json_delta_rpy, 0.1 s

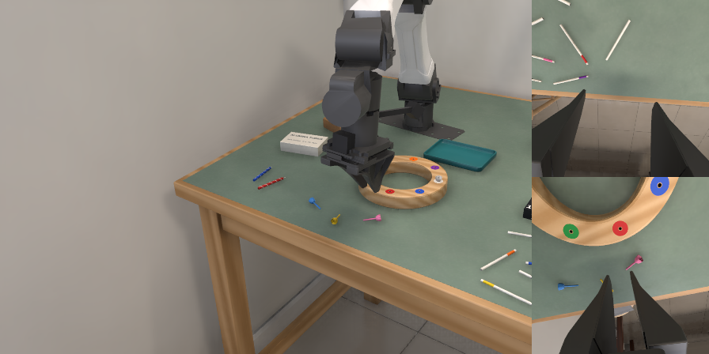R 417 -159 59, 11 0 -99, -4 100 -1, 23. L 398 297 127, 3 -2 -100, 3 100 -2, 75. Camera 1073 344 535, -57 -67 -48, -73 68 -9

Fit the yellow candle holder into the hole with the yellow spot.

{"right": {"position": {"x": 19.0, "y": -8.1, "z": -4.0}, "rotation": {"roll": 0.0, "pitch": 1.6, "yaw": 4.9}}}
